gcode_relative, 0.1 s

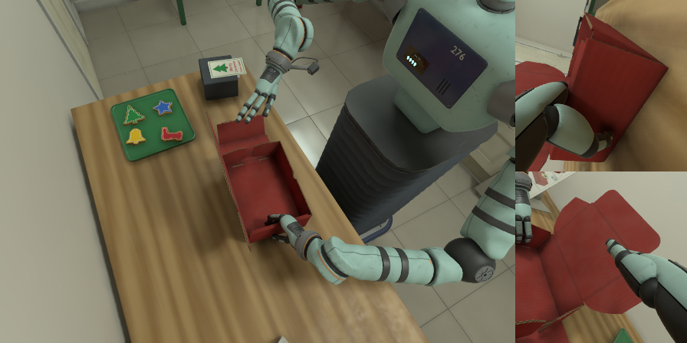R 431 -141 173, 30 17 -94, 82 46 34, 25, tips 47 87 62, 23 121 81, 4 129 86. L 508 117 25, 39 -21 -89, 7 98 -20, 9, tips 10 -34 102, 18 -55 105, 3 -57 106. Base. Camera 680 285 759, -25 -41 -87, -89 44 5

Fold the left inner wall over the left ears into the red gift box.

T1 G91 G1 X0.0 Y0.0 Z0.0 A0.0 B0.0 C0.0 S25.3
T2 G91 G1 X0.1 Y-0.2 Z1.8 A-0.5 B-0.1 C-0.1 S13.2
T2 M100 (thumb) 0.0 1.3 -0.3
T2 M100 (index) 0.0 -1.1 -0.4
T2 M100 (middle) 0.0 -1.0 -0.4
